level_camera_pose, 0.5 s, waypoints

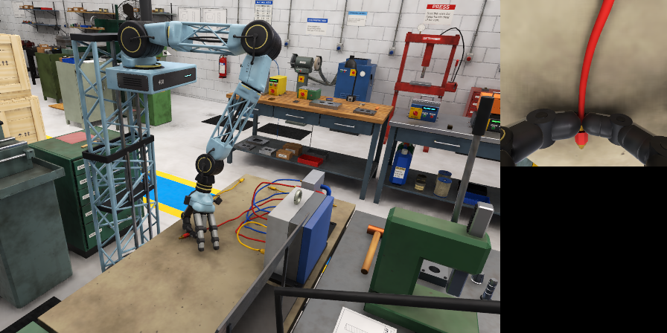R -185 741 1036, -23 94 -25, 63 -6 -77, 1, tips 0 -15 157, 30 121 160, 0 9 161, -30 116 164. Base. Camera 746, 2 40 92, 100 -5 0
R454685509477594475563494423001t500500500i500500500m500500500r500500500 B500500500

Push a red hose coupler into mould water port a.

R454682509477594475563495423000t500509495i500491507m500486491r500485510
